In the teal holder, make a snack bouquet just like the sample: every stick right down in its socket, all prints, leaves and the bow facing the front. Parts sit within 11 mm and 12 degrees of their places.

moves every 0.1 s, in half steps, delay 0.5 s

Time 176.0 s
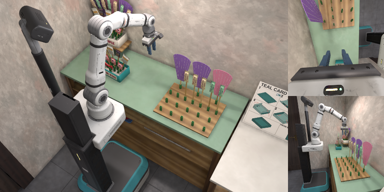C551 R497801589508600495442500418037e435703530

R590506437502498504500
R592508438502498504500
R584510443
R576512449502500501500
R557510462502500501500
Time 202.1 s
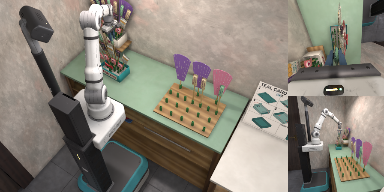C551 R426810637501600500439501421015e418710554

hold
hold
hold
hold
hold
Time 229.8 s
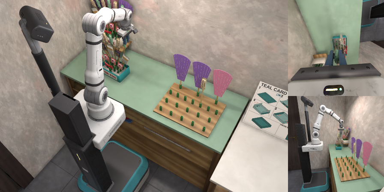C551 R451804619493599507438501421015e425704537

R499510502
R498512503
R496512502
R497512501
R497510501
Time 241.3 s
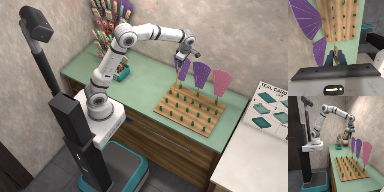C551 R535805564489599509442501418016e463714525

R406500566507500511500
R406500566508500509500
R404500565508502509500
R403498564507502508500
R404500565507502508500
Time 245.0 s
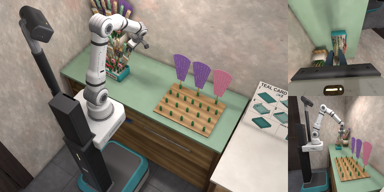C551 R459814611468591525439500421016e434705536

R496510502
R496508502
R498506503
R499506502
R497506501
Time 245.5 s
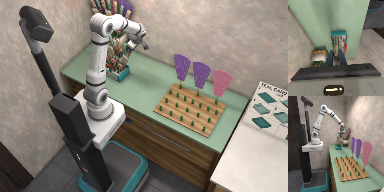C551 R459817612468591525439500421016e435705537

R497504501
R500500500
hold
R500500500
hold
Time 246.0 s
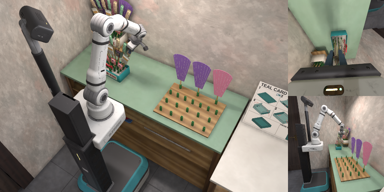C551 R458819613468591525439500421016e436706539

hold
hold
R500500500500500500515
hold
hold
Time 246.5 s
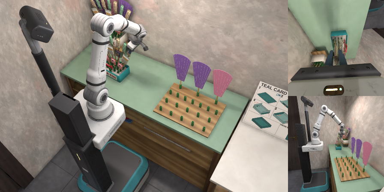C551 R458819613468591525439500421016e436706539

hold
hold
hold
hold
hold
R503486495
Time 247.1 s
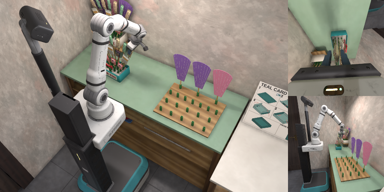C551 R458819613468591525439501421031e436706539

R509470492
R514454487
R518448485
R526448483
R534454481498500499490
R557462478496498495500
R579470472493498492500
R597480469491498488500
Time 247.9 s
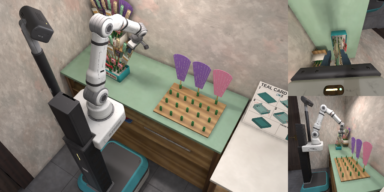C551 R459814611468591525439500421031e434705535

R605486466489498487500
R610490467489498487500
R612492466490496485500
R612494466490496485500
R610494467490498485500
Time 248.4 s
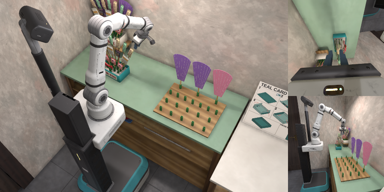C551 R472802606471593523439501421021e435703531

R611494468490498485500
R611494468490496485500
R612496466490496485500
R608500466490498485500
R600506468491498488500
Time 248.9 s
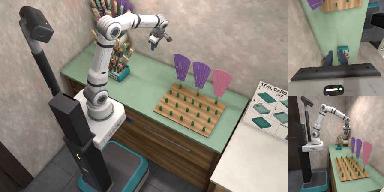C551 R500799597482597514441501419021e445707533

R589510471493498489500
R567512476494498490500
R543508486495500493500
R520504493498500496500
hold
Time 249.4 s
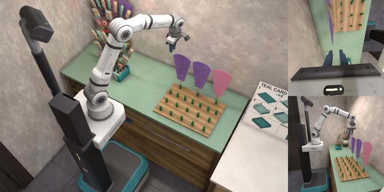C551 R529798588494600506443501418021e458714536

hold
hold
hold
hold
R498508499
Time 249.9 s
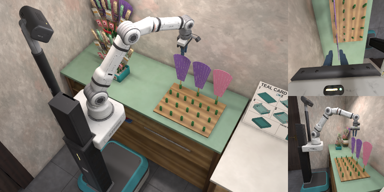C551 R544800583500600501444501417021e466719537

R496518500
R497530501
R500536500
R500534500
R500524500
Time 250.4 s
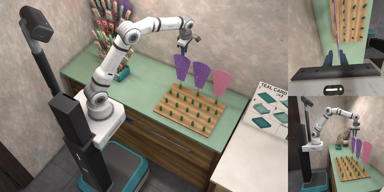C551 R545800583500600501444501417021e466719537

R500512500
hold
hold
R498500499500500500478
hold
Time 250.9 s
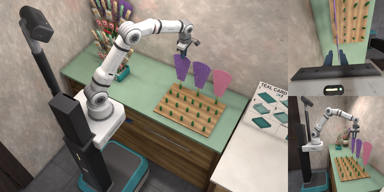C551 R544808583500600501444501417021e467720538

R500498500
hold
hold
hold
hold
hold
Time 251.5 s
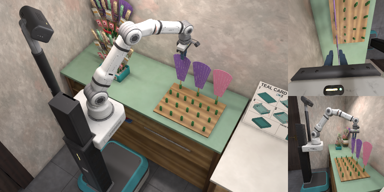C551 R544809583500600501444501417014e468721538

R500484500
R500468500
R500452500
R497450501
R494452503
R483460509499500497500
R462466522
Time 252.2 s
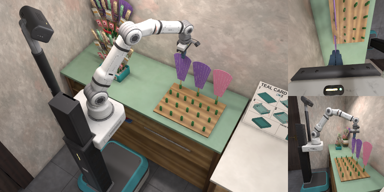C551 R544808583500600500444500417000e468720538

R438472535498500496500
R417480547498500496500
R407486552498500496500
R402492556498500496500
R401494555497500494500
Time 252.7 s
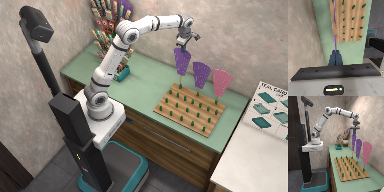C551 R543796584501600500444501417000e464718537

R401496555497500494500
R401494558498500496500
R404496557498500496500
R402498556496500495500
R400496557496500495500
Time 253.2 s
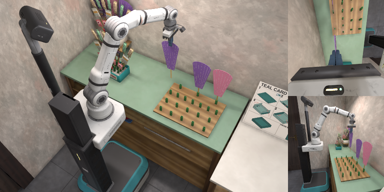C551 R522792596505600498444501417000e450711538

R401496558499500495500
R404498557499500495500
R402498556498500496500
R401498558498500496500
R403498559496500495500
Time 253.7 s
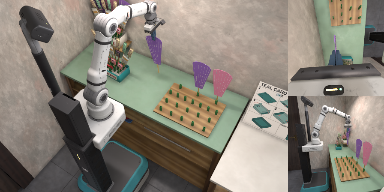C551 R496791610510599495444502417000e438707540

R403498559497500494500
R403498559499500495500
R403498559499500495500
R402498556498500496500
R403500559498502496500
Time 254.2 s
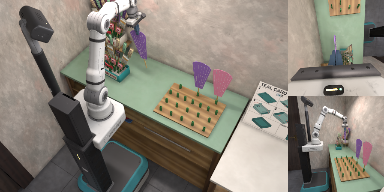C551 R470790626515599493444502417000e429708546

R403500559497502494500
R401502558497500494500
R401502558499500495500
R402502556498502496500
R403504555498504496500
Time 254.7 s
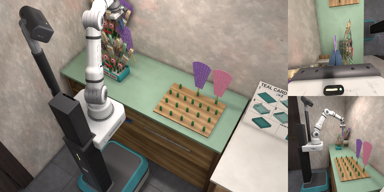C551 R444790641521597490444503417000e420712557

R406508550497504498500
R413510542496506500500
R433508528495506501500
R455508518496506502500
R479504509
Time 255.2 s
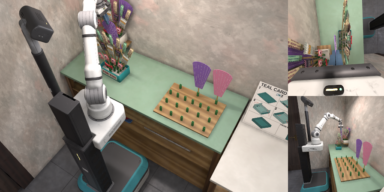C551 R419790656526596487443504418000e409722571

hold
hold
hold
R501500498
R502502497
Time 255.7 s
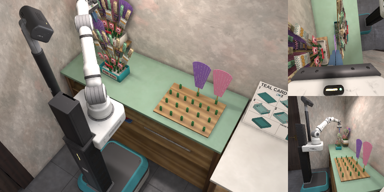C551 R399792665525595482439501420000e400736584

R503504495
R504506493
R503506495
R503508495
R502510497
R502512497
